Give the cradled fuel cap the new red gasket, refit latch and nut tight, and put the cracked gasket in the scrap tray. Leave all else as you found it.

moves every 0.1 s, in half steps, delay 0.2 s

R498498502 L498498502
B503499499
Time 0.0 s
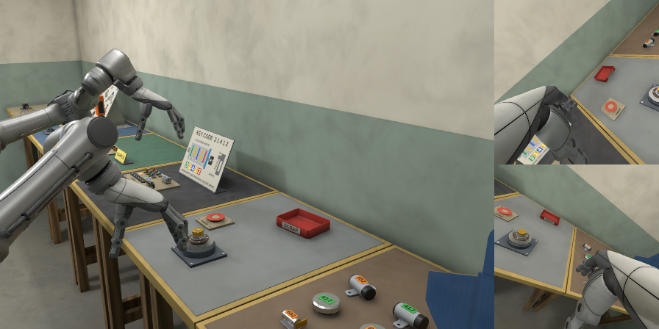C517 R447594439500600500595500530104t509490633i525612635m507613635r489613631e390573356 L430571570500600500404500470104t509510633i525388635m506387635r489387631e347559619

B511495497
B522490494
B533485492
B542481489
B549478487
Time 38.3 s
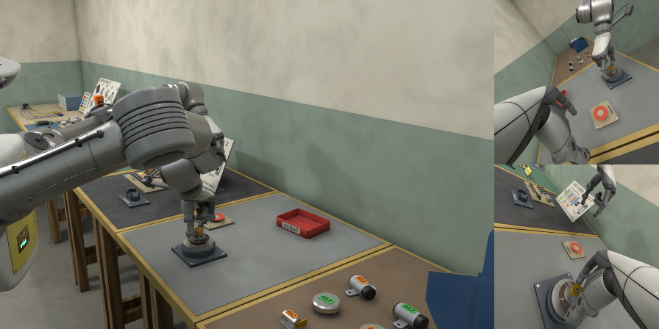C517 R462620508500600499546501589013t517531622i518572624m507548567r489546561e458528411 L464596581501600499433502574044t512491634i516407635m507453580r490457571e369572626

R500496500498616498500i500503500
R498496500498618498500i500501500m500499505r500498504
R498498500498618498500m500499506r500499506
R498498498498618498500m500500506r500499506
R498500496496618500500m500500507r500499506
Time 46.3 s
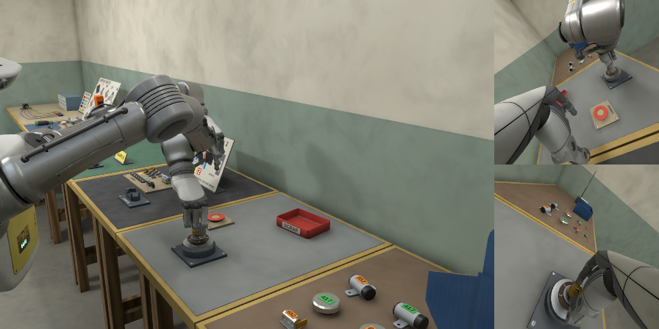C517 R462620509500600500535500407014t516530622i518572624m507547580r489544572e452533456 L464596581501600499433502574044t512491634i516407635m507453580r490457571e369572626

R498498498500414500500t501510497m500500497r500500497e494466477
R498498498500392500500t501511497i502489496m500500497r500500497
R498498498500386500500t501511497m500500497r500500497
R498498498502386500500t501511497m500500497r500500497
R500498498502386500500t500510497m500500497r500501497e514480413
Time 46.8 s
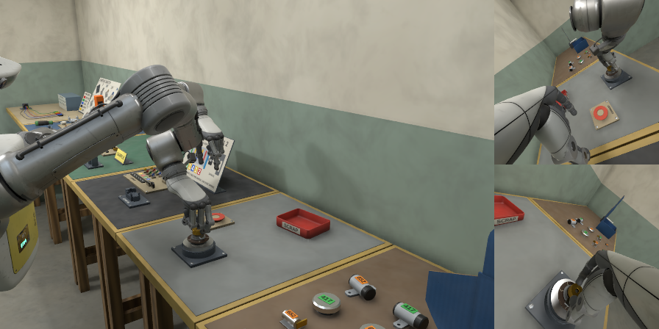C517 R462620508500600500583500444010t517532622i518570623m507547574r489544567e452525448 L464596581501600499433502574044t512491634i516407635m507453580r490457571e369572626

R498498498502386500500t500511497m500500497r500501497
R498498498500386500500t500511497i502489496m500500497r500501497
R498498498502386500500t500511497m500501497r500501497e521518388
R498498498502388500500t500511497
R498500498502398502500t500511497r500501499e511522419
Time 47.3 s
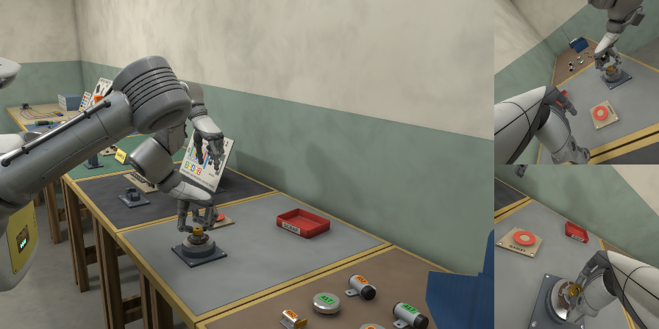C517 R462620508500600499591501542011t517532622i518570623m507547569r489545562e456524423 L464596581501600499433502574044t512491634i516407635m507453580r490457571e369572626

R498498498502414502500t500511497r500501499
R498498500502426502500t500508498i501491497e525564440
R500498500502450500500t500503499i500496499
Rt500500499i500501500r500499501
R496500500502518502500t500500499
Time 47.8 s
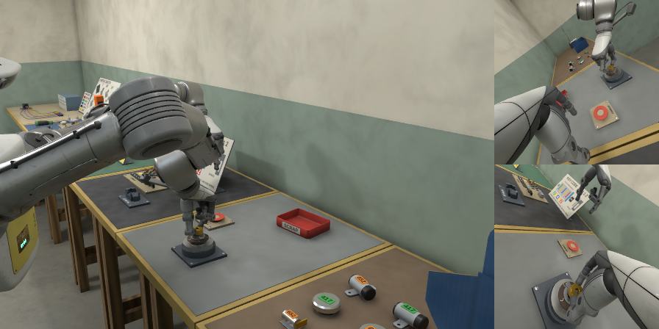C517 R462620509500600499532501595011t517532622i518570623m507548568r489546560e460533406 L464596581501600499433502574044t512491634i516407635m507453580r490457571e369573626

R496500498500554502500t500499500i500501500e486456539
R496498498500574500500i500501500
R500498498500592498500t500498500i500502500
R500498498498606498500i500503500
R500498498498616498500t500498500
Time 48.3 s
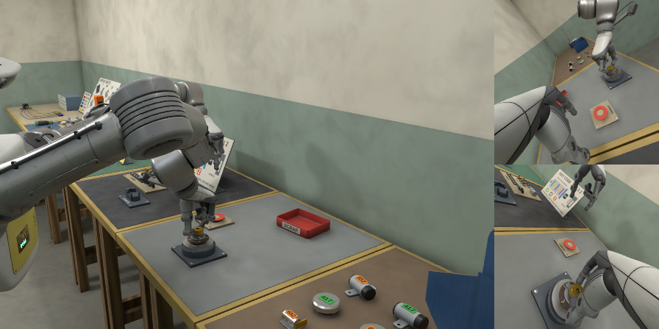C517 R462620508499600500562501579014t516530622i518572623m507548568r489545561e457525415 L464596581501600499433502574044t512491634i516407635m507453580r490457571e369572626

R500496500498618498500t500498500m500499505r500499504e479486620
R498498500498618498500m500499506r500499506
R498498498496618498500t500499501m500500506r500498507
R498498496496618498500m500500507r500499506
R498498498498616498500t500501500i500499500m500500507r500500505
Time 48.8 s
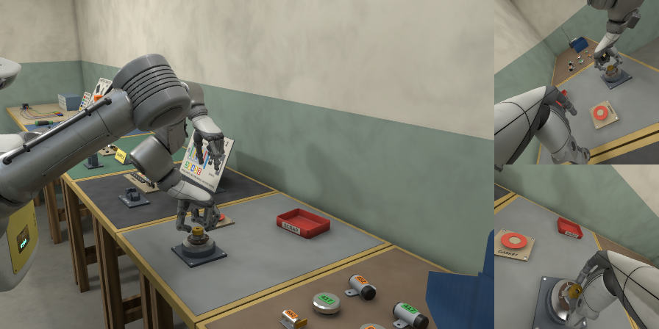C517 R462620509499600501599501489018t516527622i518575623m507547573r489544566e453523442 L464596581501600499433502574044t512491634i516407635m507453580r490457571e369572626

R498498498498616500500t501504500i500495500e494538570
R498498498498612500500t501505500
R496498498498576500500t501505500i500495500
R496500498498532500500t500501500i500499500
Rt500504499i501495498m500500498r500500498
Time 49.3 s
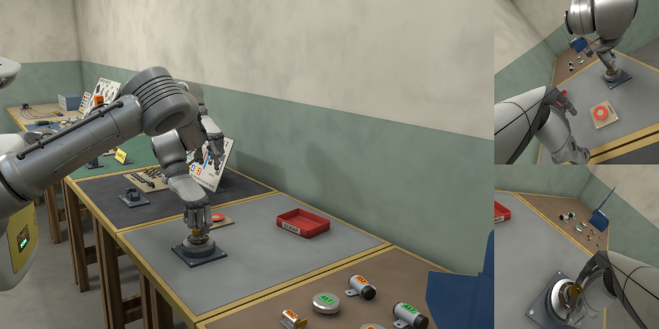C517 R462620509500600501545501411013t516530622i518572624m507547580r489544572e452531456 L464596581501600499433502574044t512491634i516407635m507453580r490457571e369572626

Rt501508497i502490496m500500496r500500497
R498498498500494500500t501510497i502489495r500500497
R498498498500458500500t501511497i502488495m500500497r500500497
R498498498500416500500t501511498i502488496m500500497r500500497
R498496496500390500500t501510497m500500497r500500497
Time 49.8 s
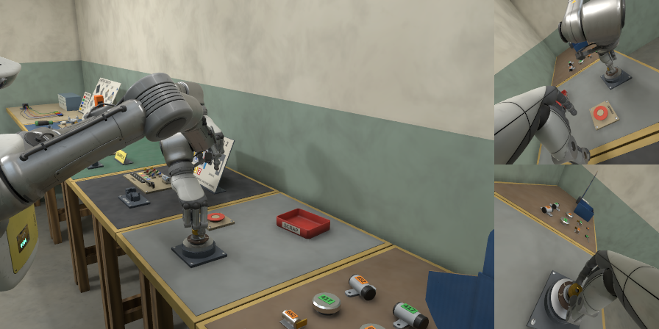C517 R462620509500600500543500410011t517532621i518570623m507547577r489544569e452530456 L464596581501600499433502574044t512491634i516407635m507453580r490457571e369572626

R498496496502384500500t501510497m500500497r500501497e503464438
R500498498502386500500t501510497m500500497r500501497
R500498498502386500500t501510497m500500497r500501497
R498498498502386500500t501511497m500500497r500501497
R498498498502386500500t501511497m500500497e520506392
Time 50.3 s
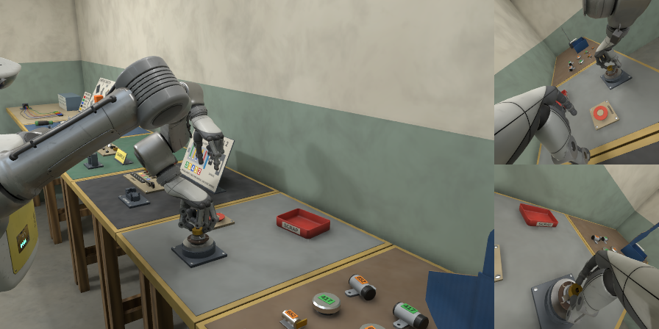C517 R462620508499600500599501485010t517532622i518570623m507547572r489545564e453522439 L464596581501600499433502574044t512491634i516407635m507453580r490457571e369572626

R498498498502388500500t501511497m500501498r500501498
R498498498502390500500t501511497m500501498e517526399
R498500498502402500500e511522423
R498498498502416502500
R498498500502426502500t501510497i502490496
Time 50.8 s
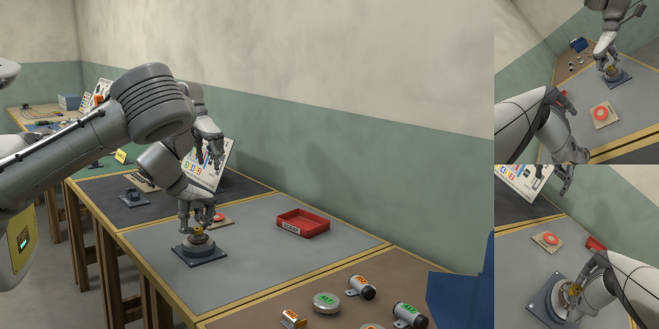C517 R462620508500600499566501575011t517532622i518570623m507548568r489546560e457525414 L464596581501600499433502574044t512491634i516407635m507453580r490457571e369572626

R500498500502446502500t500504499i500495498e530578449
R500500498502472500500t500499500i499500500
R498500498502510502500i500501500
R496500498500546502500
R496500498500568500500t500499500i500501500e480442554
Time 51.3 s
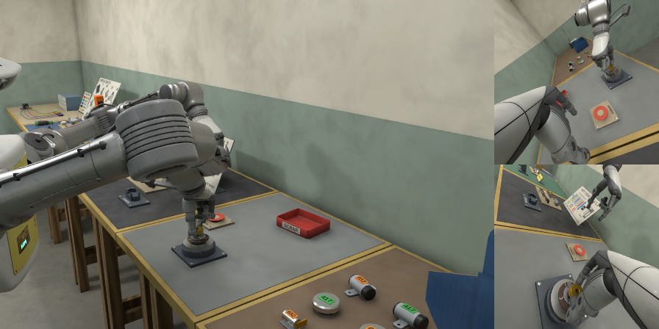C517 R463620508500600500526500597013t516530622i518571624m507548568r489546560e460534405 L464596581501600499433502574044t512491634i516407635m507453580r490457571e369573626

R496498498498584500500t500498500i500502500
R500498498500600498500t499496500i499504500
R502498498498612498500t500497500
R500496500498616498500m500499502r500499502e481482617
R498498500498618498500m500499506r500499505
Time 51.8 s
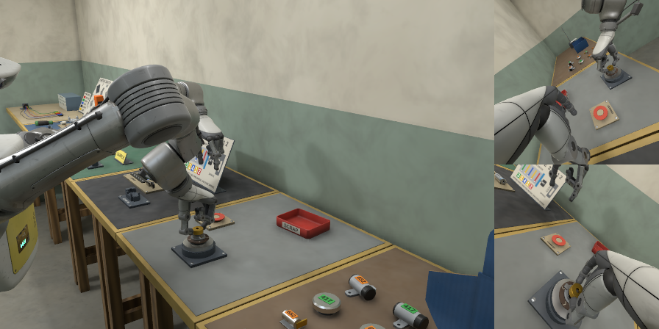C517 R462620508499600501582501557018t516527622i518575624m507548568r489546560e456523423 L464596581501600499433502574044t512491634i516407635m507453580r490457571e369572626

R498498498496618498500m500498508r500499506
R498498496496618498500i500499500m500499508r500499506e480518604
R496498498496618498500m500500506r500499505
R496498498498618500500t500503500i500496500m499501504r500499505
R496500498498618500500t501505500i501495500
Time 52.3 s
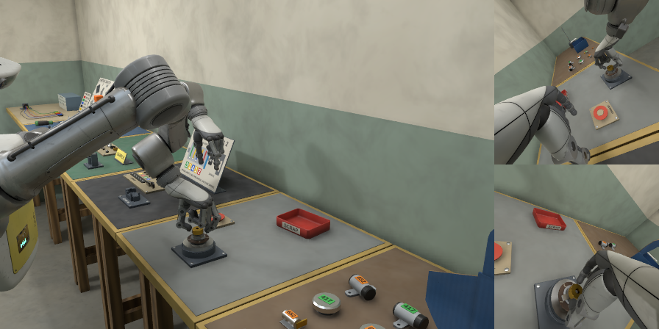C517 R463620508500600501591501458018t516526622i517575624m507546577r489544568e451524449 L464597581501600499433501574044t512491634i516407635m507453580r490457571e369573626

R498500498498596500500i501495500
R498500498498556502500t500501500i500498500m500500501
R496498498500522502500t500503499i500496498m501500500r500500499
R496498498500502500500t500508498i501491496m500500497r500500497
R496498498500472500500t501511497i502488495e494486501
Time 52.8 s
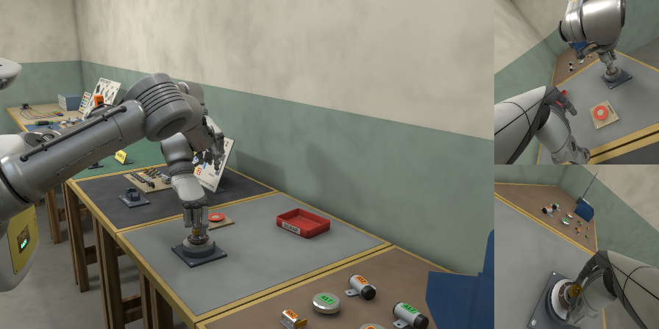C517 R463620509500600500536500407013t516530622i518571624m506547580r489544572e452532457 L464597581501600499433502574044t512491634i516407635m507453580r490457571e369573626

R498498498500428500500t501510497i502489496m500500496r500500497
R498496498500398500500t501511497i502488496m500500497r500500497
R496496496500386498500t501511497m500500497r500500497
R498498496502384498500t501511497m500500497r500500497
R498498498502382500500t501511497m500500497r500501497e513476417
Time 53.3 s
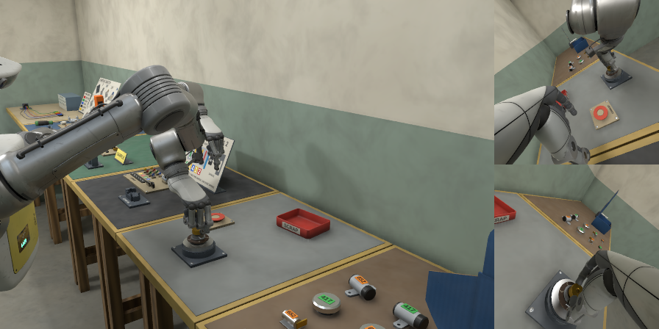C517 R462620509499600500577500436011t517532622i518570623m507547575r489544567e451525450 L464596581501600499433502574044t512491634i516407635m507453580r490457571e369572626

R498498496500384500500t501511497m500500497r500501497
R498496496500384500500t501511497m500500497r500501497
R498498498502384500500t501511497m500501497r500501497e523514386
R498498496502382500500t501511497
R498498496502392500500t501511497m500501498r500501499e512522407
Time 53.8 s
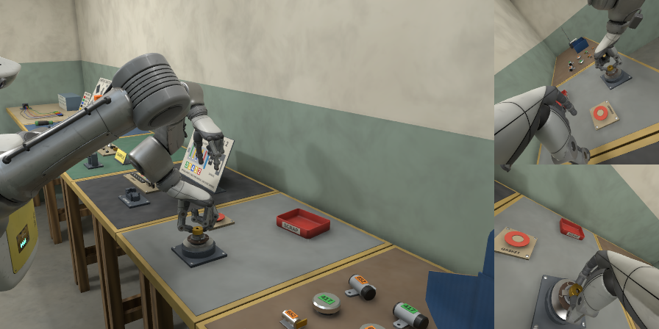C517 R462620509499600499594501534010t517532622i518570623m507547570r489545562e456522426 L464596581501600499433502574044t512491634i516407635m507453580r490457571e369572626

R498498496502408500500t500510497
R498498498504420500500t500510497
R500498498504436502500t500506499i501493498
R502498498504462502500t500501500i500499500m500500501
R500498498502498500500t500499500i500501500
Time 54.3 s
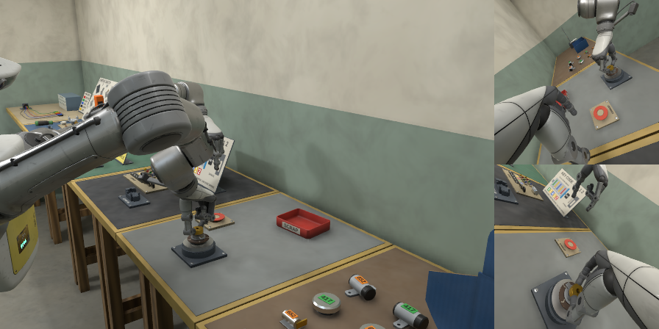C517 R462620509500600499537501593011t517532622i518570623m507548567r489546560e459531407 L464596581501600499433502574044t512491634i516407635m507453580r490457571e369572626

R498500498500536500500e487464529
R498500498500562500500i500501500e483454546
R498498498500580500500t500499500
R500496498500598500500t499496500i499503500
R500496498500610498500i499503499
